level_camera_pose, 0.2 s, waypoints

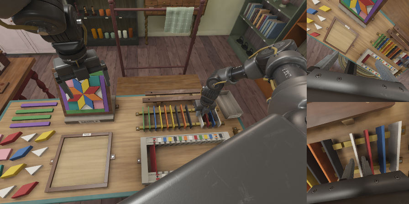R 301 760 484, 0 100 0, 100 0 9, 22. L -200 374 334, 0 100 0, 89 0 46, 110. Camera 804, 2 80 60, 100 -3 0
R575690371500600500600500509022 L450593334500600500589500546110

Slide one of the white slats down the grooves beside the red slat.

R575690371500600500600500509000 L450593334499600500589501546110
